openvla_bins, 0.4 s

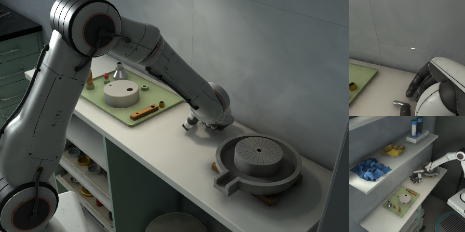R 65 21 1306, -40 48 78, 70 -39 60, 7, tips 24 46 154, 25 88 157, 9 61 106, -14 57 94, -31 56 85. Camera 728, 0 -85 -53

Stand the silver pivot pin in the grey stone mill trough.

128 129 129 128 126 127 13 128 128 128 128 128 128 128 128 128 128 128 128 128 128 128
